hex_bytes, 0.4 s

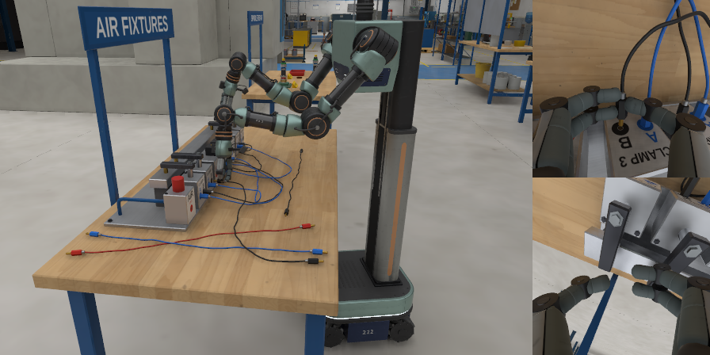R -200 403 1861, -34 92 21, 18 28 -94, 23, tips 0 -21 130, 12 19 131, -12 20 131. L -155 548 1353, -3 97 -24, -15 -24 -96, 5, tips 0 12 130, 12 -8 131, -12 -11 130. Base. Camera 584, 0 37 93, 100 1 0

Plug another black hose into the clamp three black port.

8038017FB800800800D0980080080080080080080080080071D8017F8800800800FFF800800800800800800800800800800800800
